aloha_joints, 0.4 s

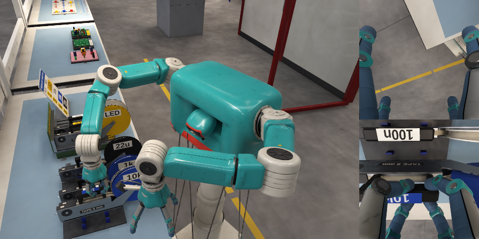R joints 99 26 -103 66 -67 69 118, 541 -85 1035, 0 0 -100, -41 91 0, 22, tips 0 -18 122, 19 0 123, 0 17 122, -18 0 123. L joints 97 56 -81 89 -74 90 -38, 501 222 1171, 0 0 -100, 0 -100 0, 126, tips 0 73 123, 73 0 123, 0 -73 123, -73 0 123. Torso joints 557. Base. Camera 785 644 1848, -54 -62 -57, -77 64 2
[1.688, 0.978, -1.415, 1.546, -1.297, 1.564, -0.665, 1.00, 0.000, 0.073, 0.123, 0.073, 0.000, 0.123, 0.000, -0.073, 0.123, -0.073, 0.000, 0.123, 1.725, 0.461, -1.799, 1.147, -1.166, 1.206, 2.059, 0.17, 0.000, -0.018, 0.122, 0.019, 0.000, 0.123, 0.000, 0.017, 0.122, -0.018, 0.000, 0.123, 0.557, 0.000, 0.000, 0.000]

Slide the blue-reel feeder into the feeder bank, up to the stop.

[1.687, 0.980, -1.415, 1.550, -1.298, 1.563, -0.663, 1.00, 0.000, 0.073, 0.123, 0.073, 0.000, 0.123, 0.000, -0.073, 0.123, -0.073, 0.000, 0.123, 1.886, 0.548, -1.726, 1.192, -1.081, 1.371, 2.062, 0.06, 0.000, 0.007, 0.106, -0.016, 0.000, 0.097, 0.000, -0.016, 0.098, 0.018, 0.000, 0.096, 0.557, 0.000, 0.000, 0.000]
